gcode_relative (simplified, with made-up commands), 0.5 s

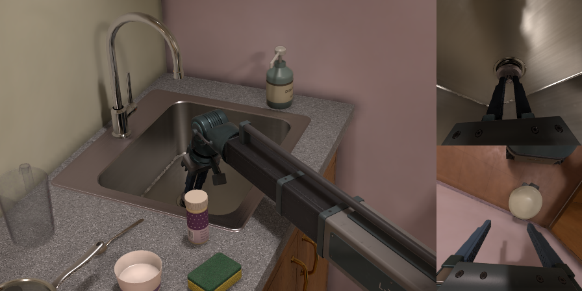R 590 -171 670, 0 -1 -100, 0 100 -1, 80. L 647 632 689, 31 24 -92, -62 79 0, 17. Camera -619 431 1617, 84 9 -53, 9 -100 -3

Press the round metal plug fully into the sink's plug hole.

T1 G91 G1 X0.2 Y1.1 Z-0.5
T2 G91 G1 X-0.4 Y1.8 Z-1.1 A0.0 B0.0 C0.0 S0.0
